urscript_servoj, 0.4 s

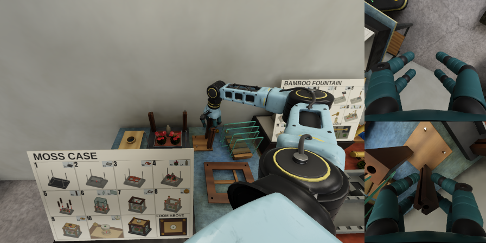R joints 70 83 -84 90 87 -76 0, 428 -495 122, 0 0 -100, 99 14 0, 17, tips 19 -17 131, 19 17 131, -19 17 131, -19 -16 131. L joints 121 76 -120 103 -83 89 110, 444 393 252, 1 0 -100, 10 100 0, 36, tips 19 26 131, 19 -26 131, -19 -26 131, -19 26 131. Torso joints 751. Base. Head -39 44. Camera 117 -52 655, 56 -45 -70, -62 -78 0
servoj([1.2135, 1.4400, -1.4664, 1.5661, 1.5222, -1.3187, -0.0081]) # right
rq_move(215) # right
set_thumb([0.019, -0.017, 0.131]) # right
set_index([0.019, 0.017, 0.131]) # right
set_middle([-0.019, 0.017, 0.131]) # right
set_ring([-0.019, -0.016, 0.131]) # right
servoj([2.1180, 1.3341, -2.0859, 1.8050, -1.4494, 1.5543, 1.9114]) # left
rq_move(174) # left
set_thumb([0.019, 0.026, 0.131]) # left
set_index([0.019, -0.026, 0.131]) # left
set_middle([-0.019, -0.026, 0.131]) # left
set_ring([-0.019, 0.026, 0.131]) # left
set_torso([0.751])
set_base([0.000, 0.000, 0.0000])
set_head([-0.6746, 0.7691])

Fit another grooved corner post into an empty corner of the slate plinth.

rq_move(250) # right
set_thumb([0.019, -0.008, 0.131]) # right
set_index([0.019, 0.009, 0.131]) # right
set_middle([-0.019, 0.008, 0.131]) # right
set_ring([-0.019, -0.009, 0.131]) # right
set_ring([-0.019, 0.025, 0.131]) # left
set_base([0.000, 0.000, -0.0001])
